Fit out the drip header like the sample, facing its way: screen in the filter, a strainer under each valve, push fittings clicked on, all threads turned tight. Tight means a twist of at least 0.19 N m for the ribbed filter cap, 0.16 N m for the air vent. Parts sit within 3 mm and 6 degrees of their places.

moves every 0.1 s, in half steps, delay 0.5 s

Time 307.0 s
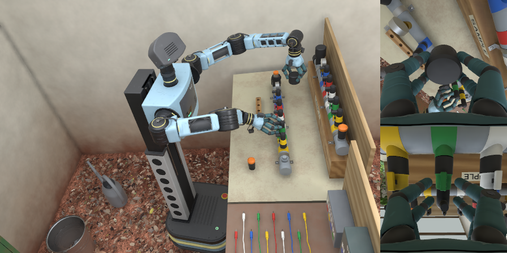C541 R552801568589544489512500599035t519475631i519525631m481525631r481475631e491730516 L584768622500600500575500434040t519528631i519472631m481472631r481528631e516725656

R498498498 Li501524492m501525492r501476492
Li501524492m501524492r501476492
Rt500505500i500495500m500496500r500505500 Li501524492m501524492r501476492
R496498498498502500500 Li501524492m501524492r501476492
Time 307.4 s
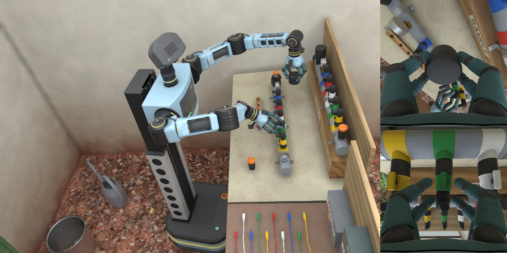C541 R553801568579561491512500599035t519475631i519525631m481525631r481475631e491725512 L584769622500600500575500434040t519528631i519472631m481472631r481528631e516726656

Rt500505500i500495500m500496500r500505500 Li501524492m501525492r501476492
Rt500505500i500495500m500496500r500505500 Li501524492m501525492r501476492
Rt500505500i500495500m500496500r500501500 Li501524492m501524492r501476492
R498498500t500505500i500495500m500496500 Li501524492m501524492r501476492
Rt500505500i500495500m500496500 Li501524492m501524492r501476492
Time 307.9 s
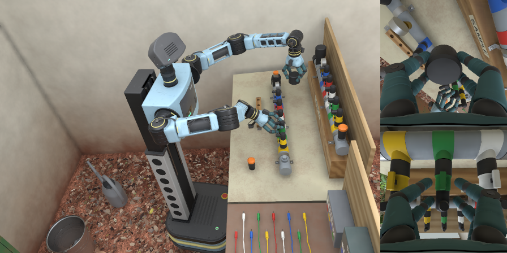C541 R553801568578562491511499599033t519476631i519524631m481524631r481476631e491724511 L584768622500600500575500434040t519528631i519472631m481472631r481528631e516726656

Rt500505500i500495500m500501500r500500499 Li501524492m501525492r501476492
Rt500505500i500495500m500501500 Li501524492m501525492r501476492
Rt499500500i500495500 Li501524492m501524492r501476492
Ri500495500 Li502524492m501524492r501476492
